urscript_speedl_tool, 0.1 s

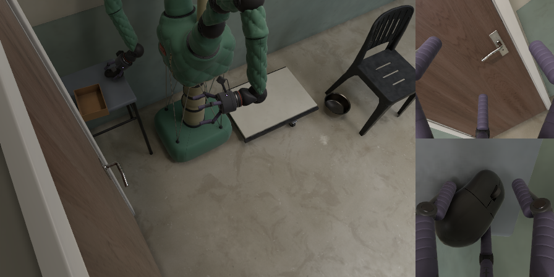R -469 1458 1196, -68 73 -1, -73 -68 -3, 72. L 18 995 647, -95 7 -30, -30 8 95, 102. Camera 2230, 5 88 47, 100 -6 0

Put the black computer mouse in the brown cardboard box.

speedl(in_tool([0.048, 0.168, -0.143, 0.10, 0.14, -0.24]), a=5) # right
rq_move(174) # right
speedl(in_tool([0.000, 0.000, 0.000, 0.00, 0.00, 0.00]), a=5) # left
rq_move(0) # left
